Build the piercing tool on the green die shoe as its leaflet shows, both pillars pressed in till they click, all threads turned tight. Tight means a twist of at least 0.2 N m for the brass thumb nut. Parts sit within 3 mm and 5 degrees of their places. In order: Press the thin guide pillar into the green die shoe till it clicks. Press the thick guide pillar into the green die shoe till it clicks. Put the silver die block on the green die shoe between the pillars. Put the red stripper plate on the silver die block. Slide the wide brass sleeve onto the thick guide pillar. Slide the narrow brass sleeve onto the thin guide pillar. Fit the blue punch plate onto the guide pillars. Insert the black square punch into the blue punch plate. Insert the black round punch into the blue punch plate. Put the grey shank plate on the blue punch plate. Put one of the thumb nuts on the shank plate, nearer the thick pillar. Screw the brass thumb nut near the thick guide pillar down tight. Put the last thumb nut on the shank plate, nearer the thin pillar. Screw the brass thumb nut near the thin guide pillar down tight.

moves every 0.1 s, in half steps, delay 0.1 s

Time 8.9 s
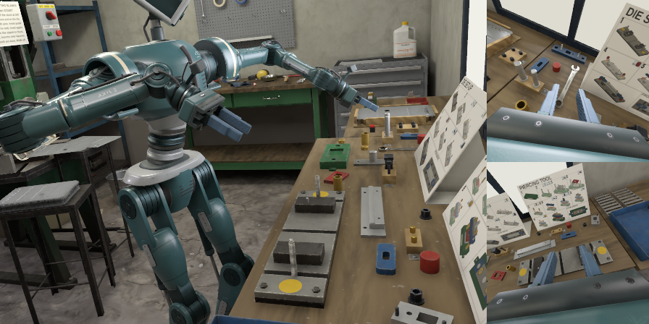C518 R491552461578556471464503407044e377535459 L610584629583556503504500400034e521528683

L546546581501476502500
L537538566501480502500
L527528551501484502500
L515516531
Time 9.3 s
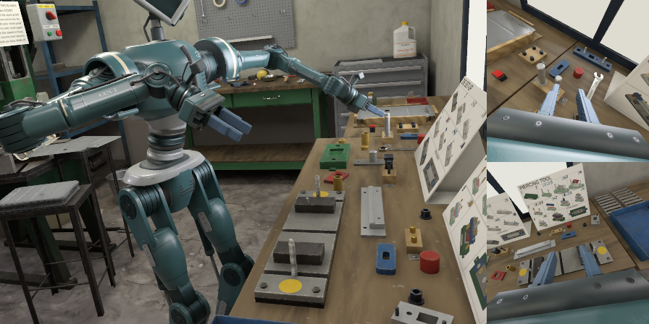C518 R491552461578556471464503407044e377535459 L618592644580558516519500402034e522533681

L508508514502496499500
hold
hold
L500498500
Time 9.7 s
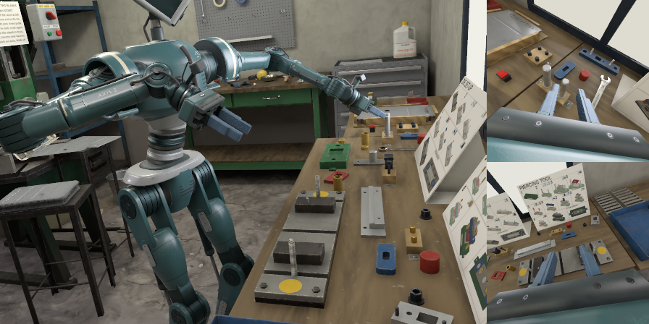C518 R491552461578556471463503407044e377535459 L619593646580557517521500402034e522534681

hold
L502500501
L510510506
L519520509
L529530513
